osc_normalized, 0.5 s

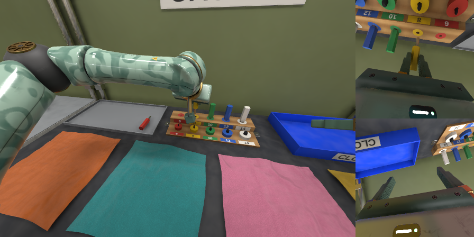R 645 -275 131, 74 34 -58, -37 93 8, 110. L 695 105 106, 75 -1 -67, 1 100 0, 20. Base. Head 20 36. Camera 286 30 318, 76 28 -58, 34 -94 0

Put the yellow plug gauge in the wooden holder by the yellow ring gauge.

[0.000, 0.000, 0.000, 0.000, 0.000, 0.000, -1.00, 0.003, -0.022, -0.019, 0.000, 0.000, 0.000, 1.00, 0.000, 0.000, 0.000, 0.000, 0.000]
